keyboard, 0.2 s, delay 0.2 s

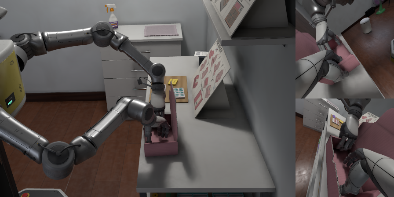R -7 831 1143, 0 100 1, 57 0 82, 74, tips 11 6 134, 25 96 135, 7 96 135, -11 97 132. L -1 837 1291, 0 100 5, 0 -5 100, 3, tips 19 -54 132, 25 -73 134, 7 -73 134, -12 -72 131. Base. Camera 1659, -2 48 88, 100 5 0

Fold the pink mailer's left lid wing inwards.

R> d1 f10 w1 x1 L> d1 x3
